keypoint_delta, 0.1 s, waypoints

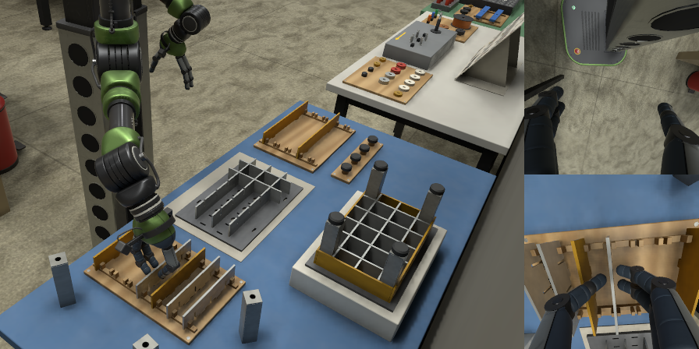R -144 768 683, 0 100 0, -84 0 55, 14, tips 0 -16 145, 12 15 147, -12 15 147. L -239 744 1513, -9 99 4, -90 -10 41, 126, tips 0 75 145, 12 -74 147, -12 -74 147. Base. Camera 822, 6 60 80, 100 -9 0

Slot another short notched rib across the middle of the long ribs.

R500502500496500502504500498t500500500i500501500m500501500 L501500501 B500501500
